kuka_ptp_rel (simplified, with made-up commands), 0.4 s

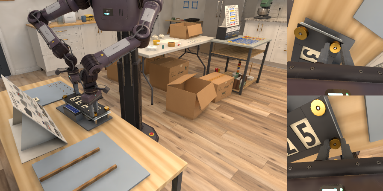R joints 43 62 -91 113 -54 -36 -4, 281 -243 76, 0 -1 -100, -72 -69 0, 26. L joints 54 -1 -75 43 -70 -34 24, 502 -12 79, 0 0 -100, 99 -16 0, 25. Torso joints 851. Base. Camera 1286 437 618, -87 -20 -46, -22 98 -1

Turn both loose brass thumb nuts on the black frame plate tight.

R: PTP_REL {A1 -5.20, A2 0.15, A3 6.26, A4 -0.24, A5 -1.46, A6 -0.72, A7 50.03}
R: GRIP(0.0)
L: PTP_REL {A1 5.09, A2 -0.09, A3 -12.57, A4 1.72, A5 1.82, A6 10.61, A7 -43.94}
L: GRIP(0.3)
